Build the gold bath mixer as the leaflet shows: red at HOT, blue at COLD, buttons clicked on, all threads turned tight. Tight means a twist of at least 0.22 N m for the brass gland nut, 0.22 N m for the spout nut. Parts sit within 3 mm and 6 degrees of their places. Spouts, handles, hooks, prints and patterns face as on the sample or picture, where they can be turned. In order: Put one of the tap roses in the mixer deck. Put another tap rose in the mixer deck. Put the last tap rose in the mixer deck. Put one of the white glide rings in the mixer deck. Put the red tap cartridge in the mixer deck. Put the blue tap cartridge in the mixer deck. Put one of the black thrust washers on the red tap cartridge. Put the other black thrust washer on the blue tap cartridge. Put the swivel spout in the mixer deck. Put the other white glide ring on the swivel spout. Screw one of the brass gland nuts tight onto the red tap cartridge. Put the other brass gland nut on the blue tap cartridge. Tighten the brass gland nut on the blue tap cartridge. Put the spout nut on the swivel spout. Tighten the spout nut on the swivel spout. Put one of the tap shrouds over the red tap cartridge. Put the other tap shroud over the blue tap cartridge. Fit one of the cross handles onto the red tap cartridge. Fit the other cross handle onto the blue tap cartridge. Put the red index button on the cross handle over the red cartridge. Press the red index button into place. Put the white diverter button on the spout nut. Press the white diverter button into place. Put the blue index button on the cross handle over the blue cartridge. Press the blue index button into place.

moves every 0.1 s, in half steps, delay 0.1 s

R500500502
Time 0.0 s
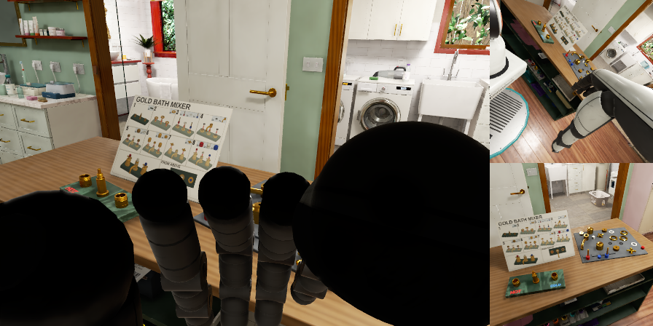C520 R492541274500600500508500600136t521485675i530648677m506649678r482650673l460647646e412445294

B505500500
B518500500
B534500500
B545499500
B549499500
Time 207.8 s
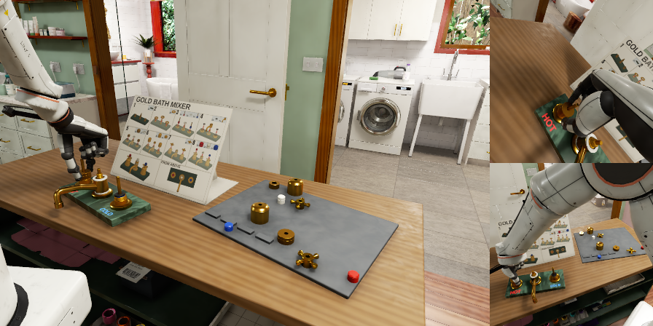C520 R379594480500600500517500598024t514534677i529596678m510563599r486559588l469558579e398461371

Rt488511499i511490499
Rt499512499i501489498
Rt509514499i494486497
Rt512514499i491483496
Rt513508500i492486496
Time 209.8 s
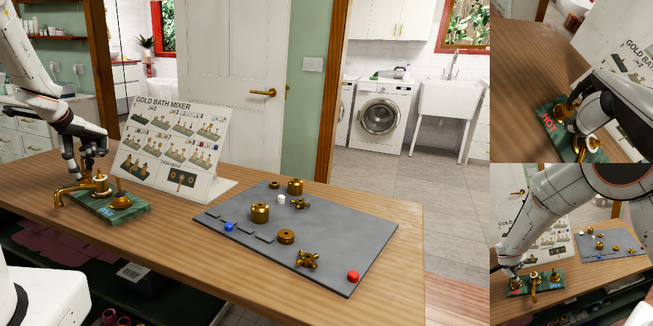C520 R379594480500600500517500598022t510536677i534595679m510563599r486559588l469558579e398461371

Rt494511500i505489499
Rt506513499i496487497
Rt512515499i491484496
Rt513509500
Rt513507500i492486496
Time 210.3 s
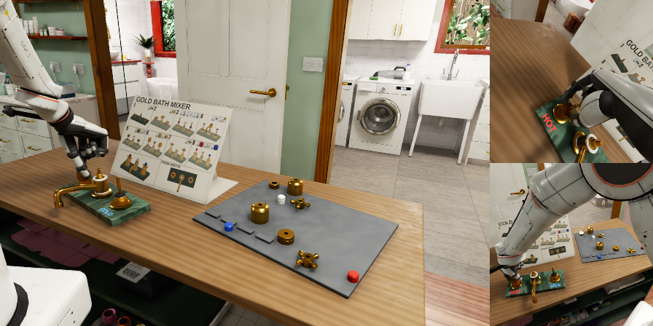C520 R378594480500600500517500598004t501549676i543586678m510563599r486559588l469558579e398461371

Rt513508498i491487495
Rt514509497i490487494
Rt514510497i489487494
Rt515511496i490486494
Rt514513496i491485495
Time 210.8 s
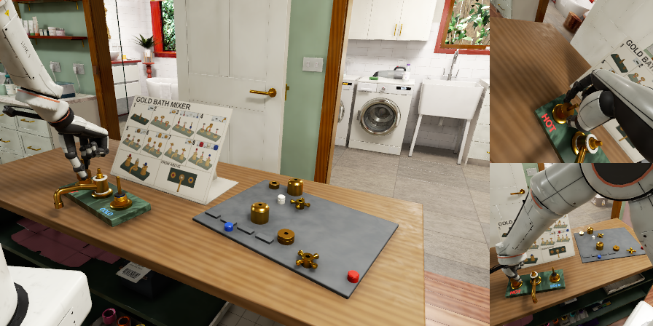C520 R379594480500600500517500598013t511542677i533591679m510563599r486559588l469558579e399461371

Rt513514495i493484495
Rt511516495i495483495
Rt503499500i496500500
Rt501496500i499503500
Rt499495500i500504500
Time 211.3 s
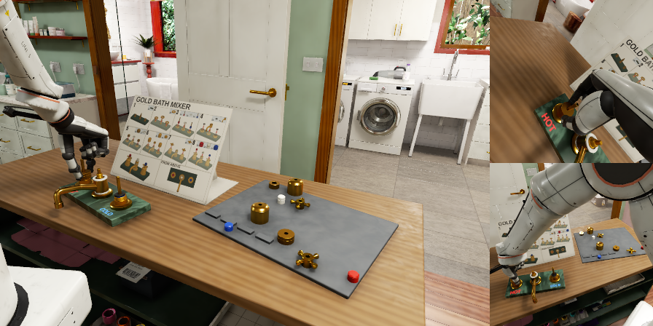C520 R379594480500600500517500598019t522538677i521594678m510563599r486559588l469558579e399461371

Rt496497499i504502499
Rt488500500i512499500
Rt481506500i518494500
Rt481510500i518490500
Rt489511500i509490499
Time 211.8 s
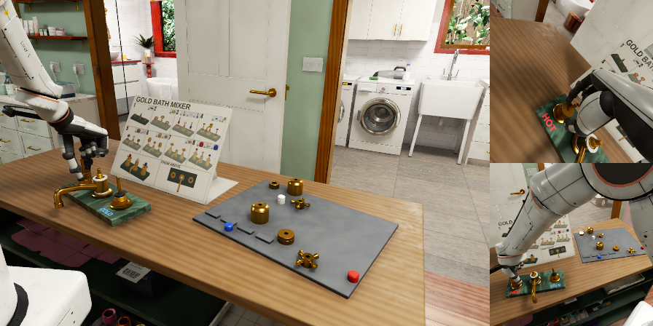C520 R379594480500600500517500598019t505538677i538593678m510563599r486559588l469558579e398461371

Rt501512499i499488498
Rt510515499i492486497
Rt512514498i491484495
Rt512508500i492487496
R503500497t513507499i492488495
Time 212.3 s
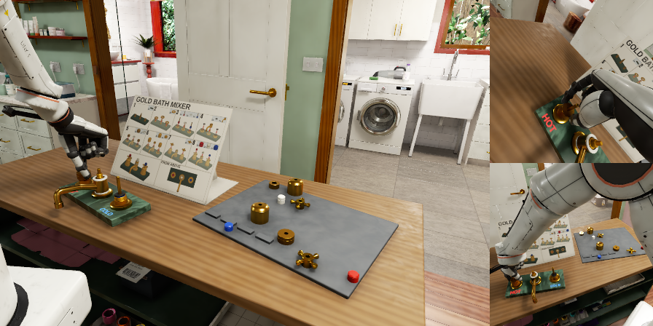C520 R378594480500600500517500598003t502550676i542585678m510563599r486559588l469558579e398461371

Rt514507498i491488495
Rt515508498i490488495
Rt516510497i490487495
Rt516512496i491487494
Rt515514496i492485495
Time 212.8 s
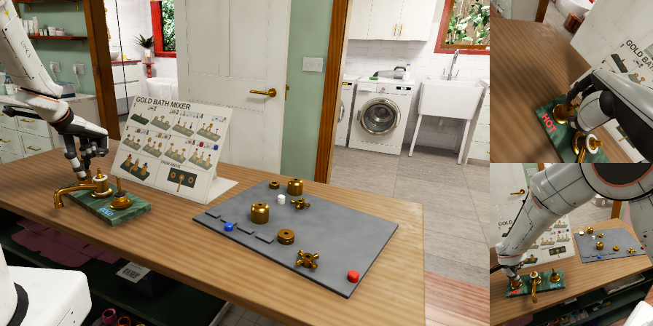C520 R379594480500600500517500598015t511541677i531591679m510563599r486559588l469558579e398461371

Rt513516495i494484495
Rt510517495
Rt502498500i498501500
Rt500495500i500504500
Rt498496500i502504500
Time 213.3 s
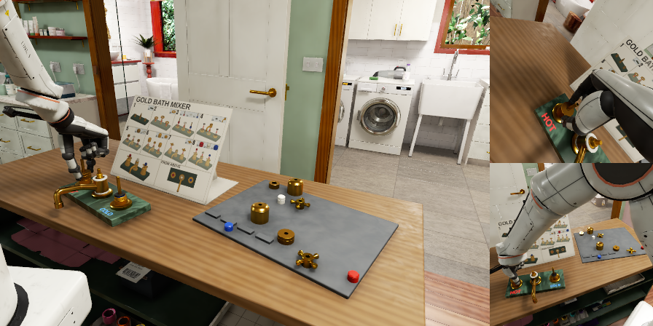C520 R379594480500600500517500598020t522537677i521594678m510563599r486559588l469558579e399461371

Rt491499500i508501500
Rt483504500i516496500
Rt480509500i519491500
Rt486511499i513490499
Rt497512499i503490498
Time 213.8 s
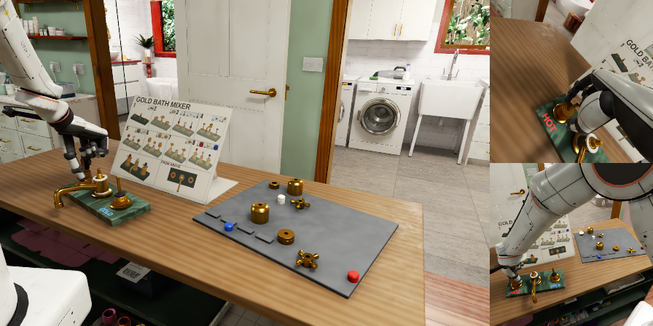C520 R379594480500600500517500598015t501540677i542590678m510563599r486559588l469558579e398461371

Rt507514499i495487497
Rt512515499i491483496
Rt513509500i492486497
Rt514508500i492487496
Rt514508499i491487495
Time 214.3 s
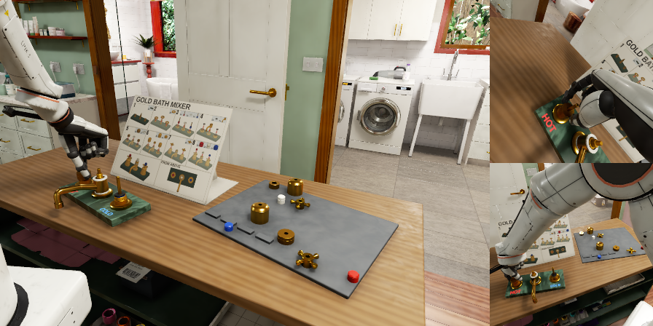C520 R379594480500600500518500598005t502548677i542586679m510563599r486559588l469558579e398461371

Rt515509497i490487494
Rt516510496i490487494
Rt517511496i491486494
Rt516513496i492485495
Rt514514496i493484495
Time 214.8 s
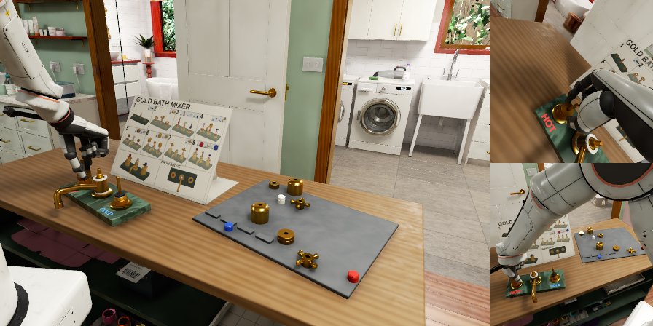C520 R379594480500600500518500598015t513541676i530592678m510563599r486559588l469558579e399461371

Rt512516496i495483495
Rt504498500i496500500
Rt502495500i499503500
Rt501495500i501504500
Rt496497500i506502500
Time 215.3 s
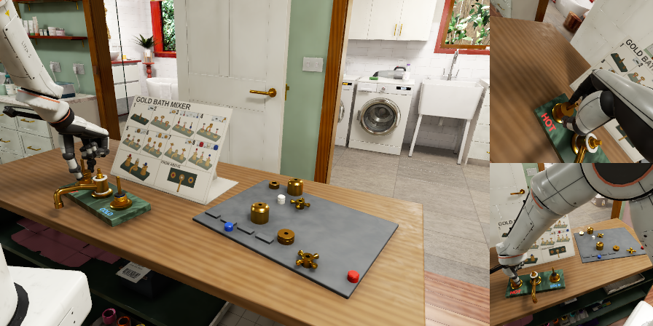C520 R379594480500600500517500598022t521536677i521596678m510563599r486559588l469558579e398461371

Rt486501500i513498500
Rt480507500i518492500
Rt482511499i517490499
Rt492511500i508490499
Rt504513500i498488498
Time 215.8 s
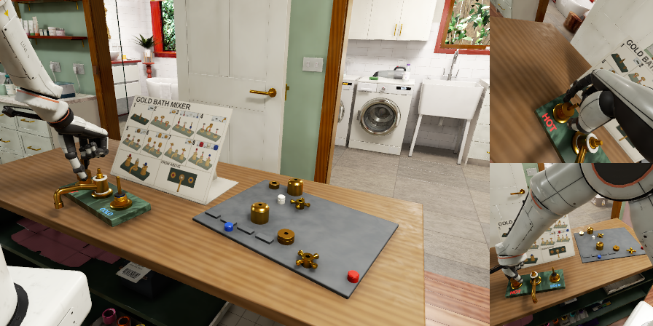C520 R379594480500600500517500598012t499543676i544589678m510563599r486559588l469558579e398461371

Rt511515499i491484496
Rt514509499i491486496
hold
Rt513508499i491487496
Rt513509498i491487495
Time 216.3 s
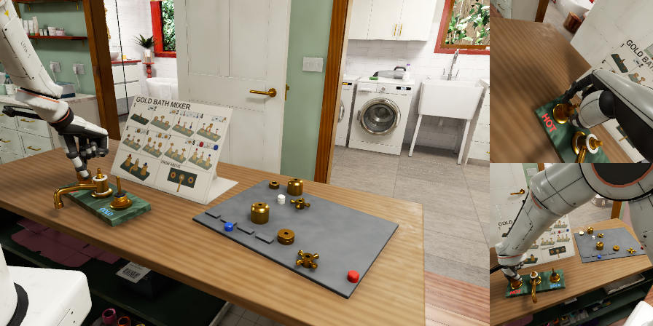C520 R379594480500600500517500598007t505546677i542587679m510563599r486559588l469558579e398461371

Rt514510497i490487494
Rt514511496i490486494
Rt514513495i490486494
Rt513514496i492484495
Rt511516495i494484495
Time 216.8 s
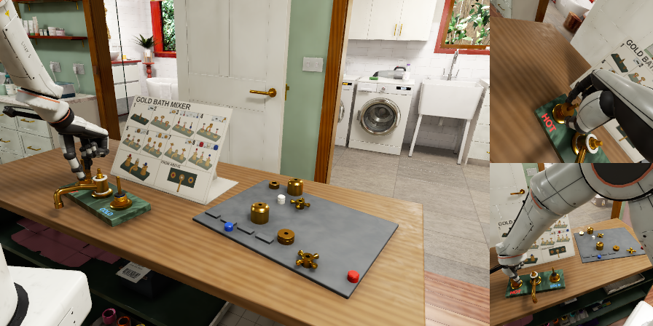C520 R379594480500600500517500598016t517540677i527592678m510563599r486559588l469558579e398461371

Rt504499500i496500500
Rt501497500i498502500
Rt500495500i500504500
Rt497496499i503503499
Rt489499499i510500499
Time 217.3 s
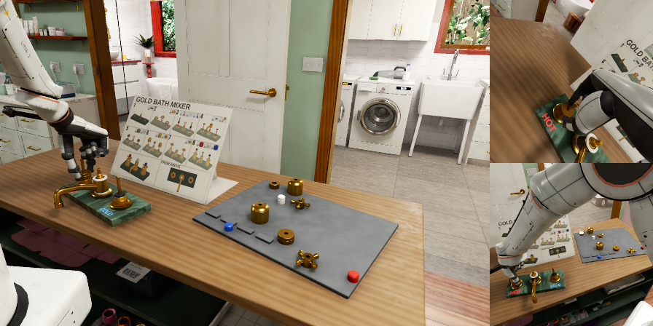C520 R379594480500600500517500598023t522535677i522596678m510563599r486559588l469558579e398461371

Rt482505500i517495500
Rt480510500i518491500
Rt488511500i512490500
Rt499512500i501488499
Rt509514499i494486497
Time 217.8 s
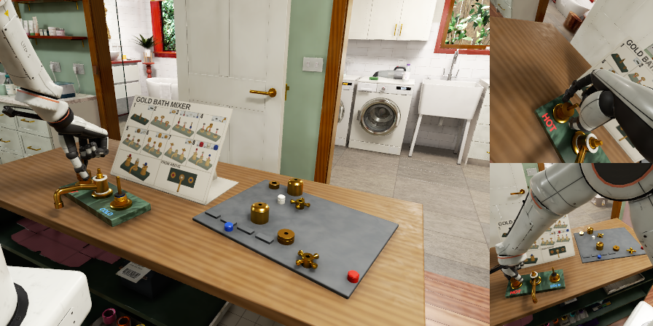C520 R379594480500600500517500598009t498545676i544587678m510563599r486559588l469558579e398461371

Rt512514498i491484495
Rt512508500i492487496
Rt513507500i492488496
Rt514507499i491488496
R503500497t515508498i491488495
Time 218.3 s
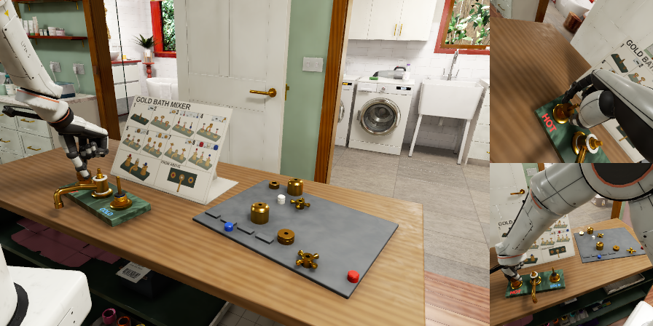C520 R379594480500600500517500598006t504547677i540586679m510563599r486559588l469558579e398461371

Rt516509496i490488494
Rt516511496i490487494
Rt515513496i491485495
Rt513515495i493484495
Rt511517495
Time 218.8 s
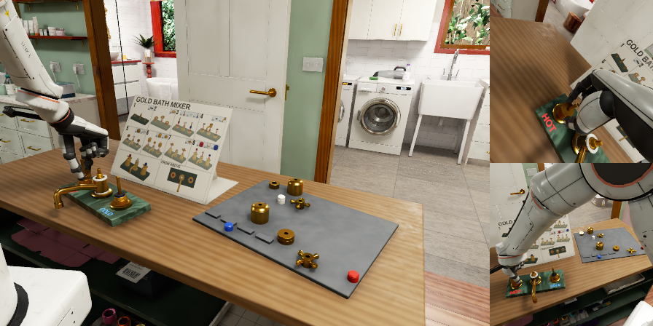C520 R379594480500600500517500598018t517539677i526592678m510563599r486559588l469558579e399461371

Rt503499500i497501500
Rt500496500i499504500
Rt499496500i501504500
Rt493498500i507502500
Rt484503500i515497500
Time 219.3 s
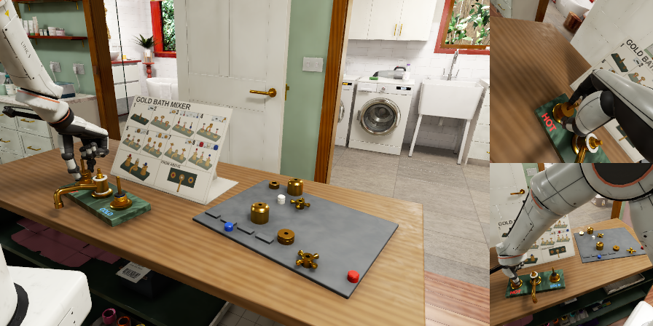C520 R379594480500600500517500598024t521534677i523596678m510563599r486559588l469558579e398461371

Rt480509500i519492500
Rt483511499i515490499
Rt494511499i505490499
Rt506513499i496487497
Rt512515499i491484496
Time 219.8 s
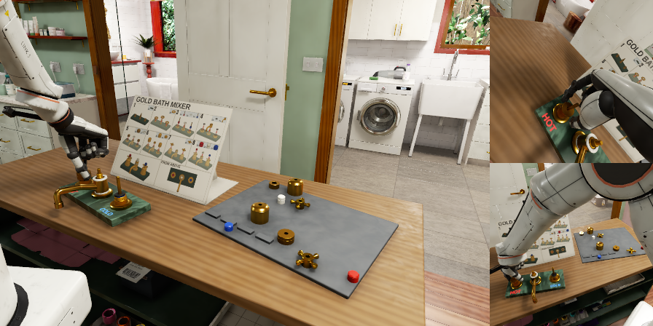C520 R379594480500600500517500598007t499547676i544587678m510563599r486559588l469558579e398461371

Rt514509500i492486496
Rt513508500i492487496
Rt514508499i491487495
Rt515508498i491487495
Rt516509497i490487494
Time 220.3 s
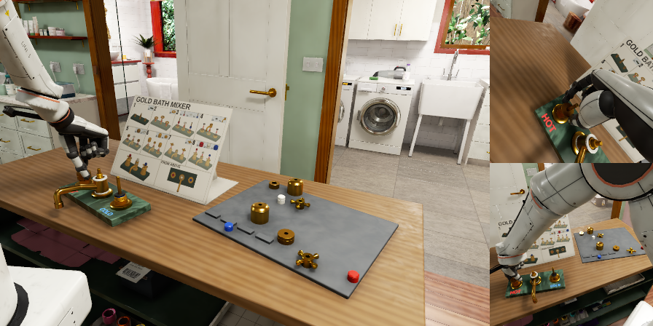C520 R379594480500600500517500598008t504546677i539588679m510563599r486559588l469558579e399461371

Rt516510496i490486494
Rt516512496i491485495
Rt515514496i493484495
Ri495484495
Rt505498500i496500500
